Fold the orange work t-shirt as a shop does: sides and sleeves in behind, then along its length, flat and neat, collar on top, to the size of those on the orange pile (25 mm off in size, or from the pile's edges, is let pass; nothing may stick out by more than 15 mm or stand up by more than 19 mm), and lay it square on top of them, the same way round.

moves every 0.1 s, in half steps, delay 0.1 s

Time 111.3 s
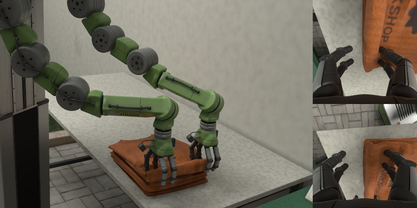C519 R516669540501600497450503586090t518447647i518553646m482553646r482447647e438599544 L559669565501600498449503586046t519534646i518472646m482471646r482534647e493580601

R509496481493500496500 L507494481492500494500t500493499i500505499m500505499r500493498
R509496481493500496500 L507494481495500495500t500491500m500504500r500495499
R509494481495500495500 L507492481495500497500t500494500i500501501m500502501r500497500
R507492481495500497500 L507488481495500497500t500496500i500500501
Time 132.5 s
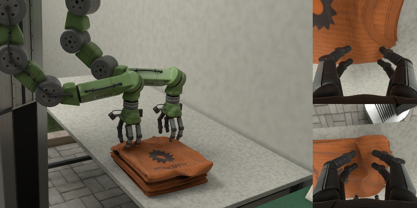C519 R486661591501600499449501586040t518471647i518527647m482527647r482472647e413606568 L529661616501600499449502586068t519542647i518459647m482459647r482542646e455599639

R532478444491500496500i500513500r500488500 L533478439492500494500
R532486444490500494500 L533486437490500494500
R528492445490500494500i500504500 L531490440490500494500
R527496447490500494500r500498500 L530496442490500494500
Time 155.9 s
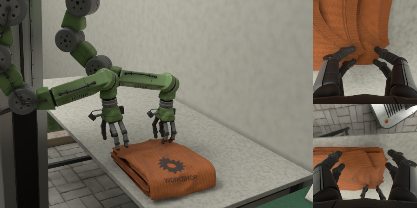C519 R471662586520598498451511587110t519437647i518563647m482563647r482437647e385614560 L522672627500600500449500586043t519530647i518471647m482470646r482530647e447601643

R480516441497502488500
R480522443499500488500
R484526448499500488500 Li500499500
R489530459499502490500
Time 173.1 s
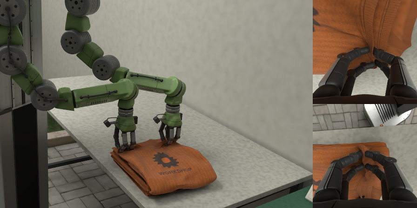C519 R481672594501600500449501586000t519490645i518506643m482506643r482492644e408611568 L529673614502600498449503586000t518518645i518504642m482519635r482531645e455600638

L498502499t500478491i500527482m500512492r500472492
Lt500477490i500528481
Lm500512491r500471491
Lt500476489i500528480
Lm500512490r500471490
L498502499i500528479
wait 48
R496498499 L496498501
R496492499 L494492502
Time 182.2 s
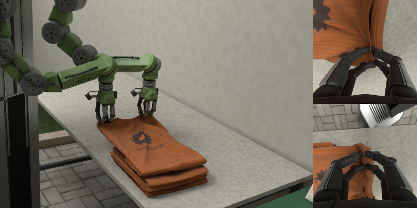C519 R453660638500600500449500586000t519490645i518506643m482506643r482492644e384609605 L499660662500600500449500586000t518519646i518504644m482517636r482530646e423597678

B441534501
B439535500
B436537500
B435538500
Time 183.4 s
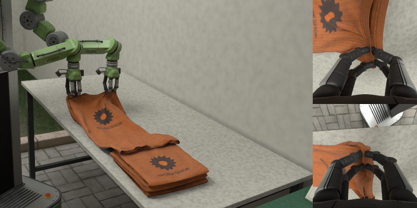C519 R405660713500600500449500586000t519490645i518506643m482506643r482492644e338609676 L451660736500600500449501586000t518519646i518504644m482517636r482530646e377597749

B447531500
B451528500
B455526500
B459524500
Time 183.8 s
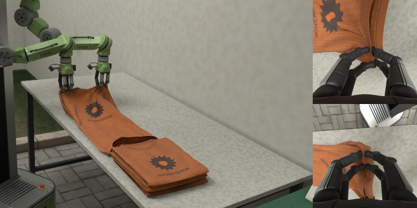C519 R389659736500600500449500586000t519490645i518506643m482506643r482492644e321609703 L435660760500600500449501586000t518519646i518504644m482517636r482530646e360597775

B464521500
B469518500
B475515500
B480512500
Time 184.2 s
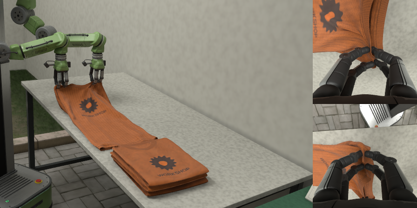C519 R381659750500600500449500586000t519490645i518506643m482506643r482492644e312609716 L427659773500600499449501586000t518519646i518504644m482517636r482530646e352597789

B486508500
B492505500
hold
hold
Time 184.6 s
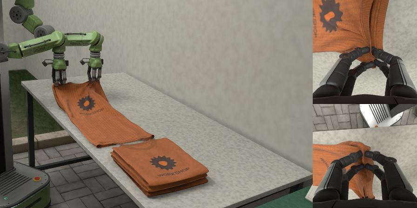C519 R378659754500600500449500586000t519490645i518506643m482506643r482492644e310609720 L424659777500600500449501586000t518519646i518504644m482517636r482530646e349597793

hold
hold
hold
hold
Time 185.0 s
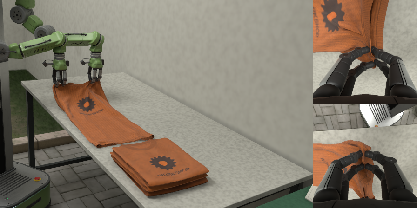C519 R379660753500600500449500586000t519490645i518506643m482506643r482492644e310609720 L425660776500600500449500586000t518519646i518504644m482517636r482530646e349597792

hold
hold
hold
hold
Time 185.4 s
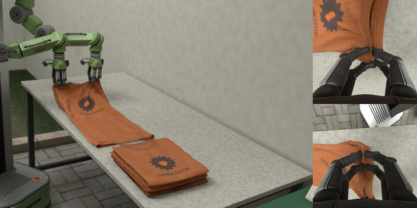C519 R378660753500600500449500586000t519490645i518506643m482506643r482492644e310609720 L425660777500600500449500586000t518519646i518504644m482517636r482530646e349597793

hold
hold
R496498501
R496494501 L496494501502500499500
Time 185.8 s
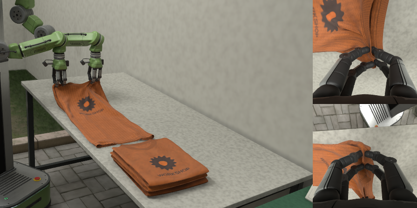C519 R379660753500600500449500586000t519490645i518506643m482506643r482492644e310609720 L425660777500600500449500586000t518519646i518504644m482517636r482530646e349597793

R495490503502502501500 L495488503502500501500
R493482506505502503500 L493480506505502503500
R492472508507500502500 L492472510507500504500
R492460510507500504500 L492460510507500504500
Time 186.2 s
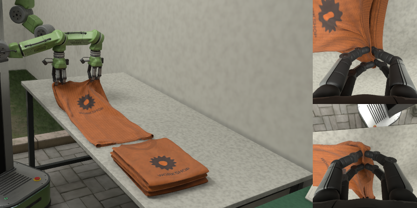C519 R378656755499600503449497586000t519490645i518506643m482506643r482492644e310608720 L424656778499600503449497586000t518519646i518504644m482518636r482530646e349596792

R493452512508500506500 L492450510507500504500
R496442509507500504500 L496442507507500504500
R497440505505500503500 L497440505507500504500
R500440500503500503500 L501440502
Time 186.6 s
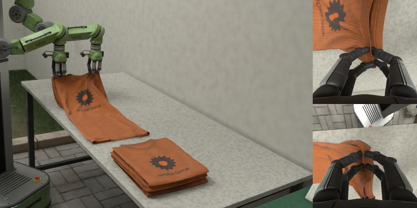C519 R377645757496600508450491586000t519490645i518506643m482506643r482492644e313604720 L423645780496600508449491586000t518518646i518504644m482518636r482530646e351590792

R503446495 L503444497
R508454483500500500500 L510452483
R516462467498500499500 L516462467498500499500
R524470452493500498500 L524470452495500497500
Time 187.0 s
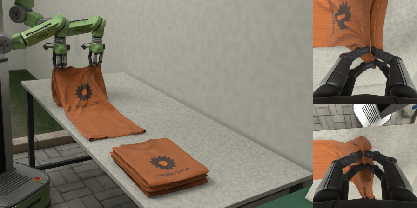C519 R379635754495600508450491586000t519490645i518506643m482506643r482492644e315598720 L426635777496600508449491586000t518518646i518504644m482518636r482530646e355585790

R531478444493500496500 L529476445493500498500
R531488444495500497500 L529486445493500498500
R527494447495500497500 L527494447495500497500
R526498450495500497500 L526498450497500497500
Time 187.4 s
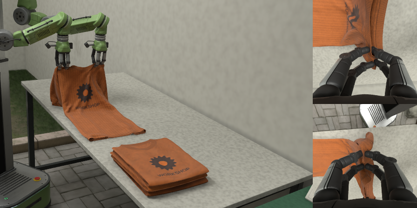C519 R386632742497600504450495586000t519490645i518506643m482506643r482492644e318595718 L432632765497600504449495586000t518519646i518504644m482518636r482530646e361582786

R524500452495500497500 L526498450497500497500
R526500450 L526500450495500497500
R526502450497500497500 L526502450
R528504449 L526504450497500497500
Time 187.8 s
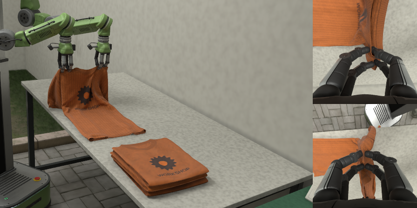C519 R392633732499600502449498586000t519490645i518506643m482506643r482492644e321594716 L439633755498600502449497586000t518519646i518504644m482518636r482530646e368580782

R528506449498500499500 L528504449497500497500
R526506450498500499500 L526506450
R522508453498500499500 L524506452
R520508459 L520506459
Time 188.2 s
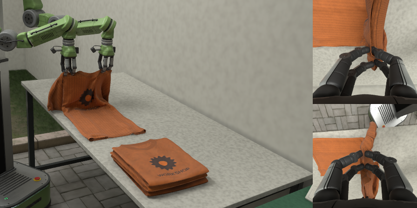C519 R398634722499600501449499586000t519490645i518506643m482506643r482492644e324594713 L444634746499600501449498586000t518519646i518504644m482517636r482530646e373579777

R516506469 L515506469498500499500
R509504479 L509504479
R503504487 L503502489
Re491462496
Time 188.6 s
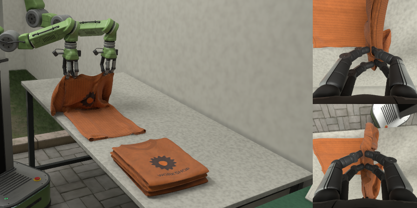C519 R401636716499600500449499586000t519490645i518506643m482506643r482492644e327594711 L448636739499600500449499586000t518519646i518504644m482517636r482530646e378577773

R498498499499500498500 L498498499499502498500
hold
hold
hold
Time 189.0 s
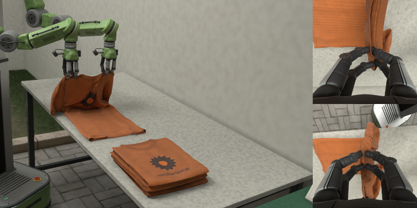C519 R402636716500600500449500586000t519490645i518506643m482506643r482492644e327595711 L448636739500600500450500586000t518519646i518504644m482517636r482530646e378578773

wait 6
R497498503 L497498505
R496498509 L496498509
R494498518 L494498518
R492498525 L491498527
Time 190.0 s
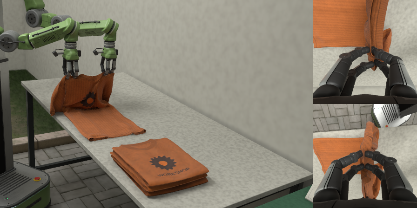C519 R401636718500600500449500586000t519490645i518506643m482506643r482492644e327595712 L448636741500600500450500586000t518519646i518504644m482518636r482530646e377578774

R490500534 L489498536502500501500
R489500542502500501500 L489500544
R487500551 L487500551502500501500
R484500556504500501500 L485500558502500501500
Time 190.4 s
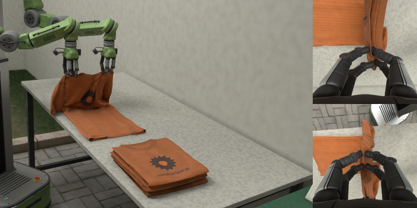C519 R400636727499600501449499586000t519490645i518506643m482506643r482492644e327595715 L446636750499600501450499586000t518519646i518504644m482518636r482530646e374580778

R483502559505500503500 L481502561505500503500
R481504559505500503500 L481502559
R480506557505500503500 L480508557505500503500
R478512558505500503500 L478512558507500502500
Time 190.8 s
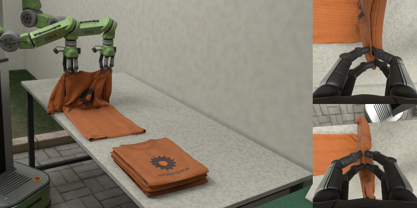C519 R396637739497600504449495586000t519490645i518506643m482506643r482492644e326596718 L442637763498600504450496586000t518519646i518504644m482518636r482530646e370582784

R478518556507500502500 L478518558507500504500
R478522556507500502500 L478522558507500504500
R479524551507500504500 L478524556507500504500
R478526549507500504500 L477526552507500502500
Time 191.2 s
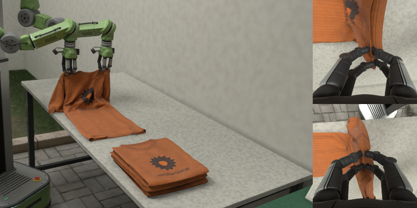C519 R392642751495600508450490586000t519490645i518506643m482506643r482492644e325599722 L438642775495600508450490586000t518518646i518504644m482518636r482530646e366585788

R478528547507500502500 L478528547507500502500
R479530545507500502500 L479530545507500502500
R480534541507500502500 L480534543507500504500
R479540539505500503500 L480540541
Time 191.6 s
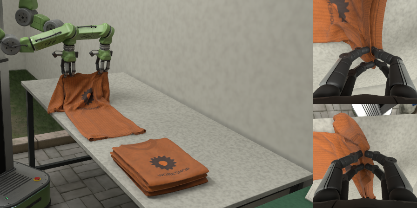C519 R388648761493599512450486585000t519490645i518506643m482506643r482492644e323602724 L434648785493599513450485585000t518518646i518504644m482518636r482530646e362589791

R479546539505500503500 L479544539505500503500i500529478
R481548536507500502500 L481546538507500502500
R480550534507500502500 L481550536507500502500
R482550532507500502500 L480550534507500502500
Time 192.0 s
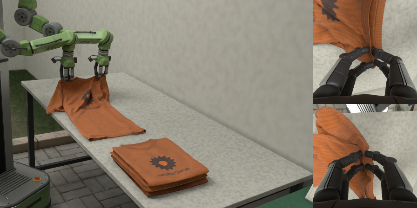C519 R384659769490598516450481585000t519490645i518506643m482506643r482492644e321605725 L430659793490598516450481585000t518518646i518504644m482518636r482530646e360593793

R481548530 L480550532
R479550530504500501500 L480548532504500501500
R481550530504500501500 L479550530
R483550527504500501500 L483548527502500501500
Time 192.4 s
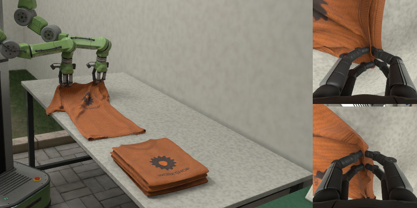C519 R381670776489598519450478584000t519490645i518506643m482506643r482492644e320607727 L426670801489598519451478584000t518518646i518504644m482518636r482530646e357597794

R483546523 L484546525502500501500
R486540518502502501500 L487540522
R487534514 L488532516502500499500
R490526511502500499500 L490524511
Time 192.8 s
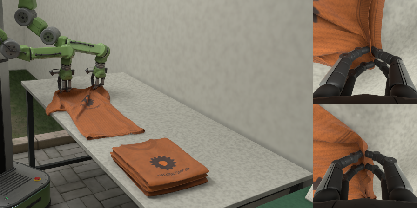C519 R378679781487597520451476584000t519490645i518506643m482506643r482492644e320608729 L424679805488597520451476584000t518518646i518504644m482518636r482530646e356600795

R491516506 L492514508502500499500
R494510502 L493508506
hold
R498500501
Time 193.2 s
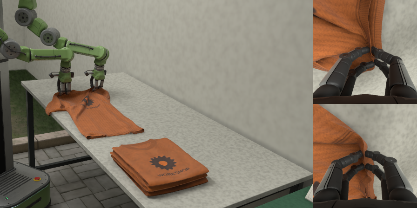C519 R378681782488597520451476584000t519490645i518506643m482506643r482492644e320608729 L423681807488597521451476584000t518518646i518504644m482518636r482530646e356601796

hold
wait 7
L498498501r500471489
R496496499t500512493i500484491m500483490r500518490 Lt500483492i500517488m500501498r500477492
Rt500492500i500508501m500507500r500494500 L496496501t500501499i500487501m500472509r500492498
